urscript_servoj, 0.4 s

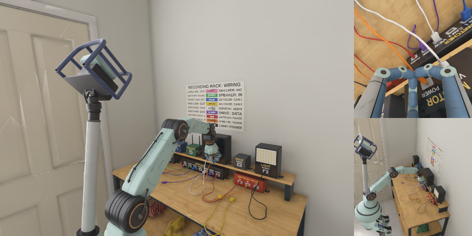R joints -7 37 61 -3 57 -14, 665 77 136, 27 1 -96, 89 38 25, 0, tips 0 -4 132, 10 6 132, -7 4 132. Torso joints 233. Base. Camera -325 -543 628, 72 68 -15, 68 -73 -5
servoj([-0.1258, 0.6420, 1.0703, -0.0550, 0.9962, -0.2423])
rq_move(255)
set_thumb([0.000, -0.004, 0.132])
set_index([0.010, 0.006, 0.132])
set_middle([-0.007, 0.004, 0.132])
set_torso([0.233])
set_base([0.000, 0.000, 0.0000])

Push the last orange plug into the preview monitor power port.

servoj([-0.1336, 0.5448, 1.2923, -0.1071, 0.6999, -0.1951])
rq_move(252)
set_thumb([0.000, 0.009, 0.122])
set_index([-0.007, -0.004, 0.118])
set_middle([0.009, -0.005, 0.118])
